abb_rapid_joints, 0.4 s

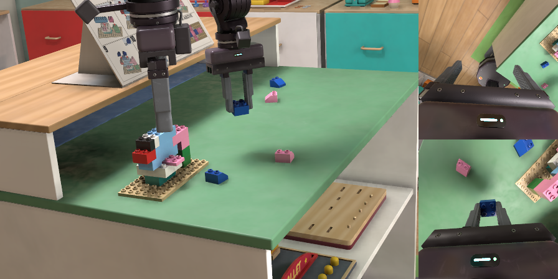R joints 92 44 -107 97 -73 4 25, 466 -195 107, -4 6 -100, 88 47 0, 31. L joints 125 46 -128 98 -76 22 151, 493 282 246, 0 0 -100, 26 -97 0, 110. Torso joints 718. Base. Camera 241 1167 519, 20 -92 -33, -98 -18 -8
T_ROB_R: MoveAbsJ [92.3,43.6,-107.2,97.2,-72.9,3.8,25.1], vmax, fine, tool0;
T_ROB_R: g_MoveTo 30.7;
T_ROB_L: MoveAbsJ [125.4,46.3,-128.0,97.5,-76.1,22.2,150.8], vmax, fine, tool0;
T_ROB_L: g_MoveTo 110.0;
Set_torso [718.3];
Set_base [0.0,0.0,0.0];

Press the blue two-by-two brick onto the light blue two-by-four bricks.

T_ROB_R: MoveAbsJ [96.3,28.1,-108.4,85.1,-70.5,7.1,50.1], vmax, fine, tool0;
T_ROB_R: g_MoveTo 0.0;
T_ROB_L: MoveAbsJ [126.0,46.1,-128.3,97.6,-76.1,22.7,150.8], vmax, fine, tool0;
Set_torso [715.5];
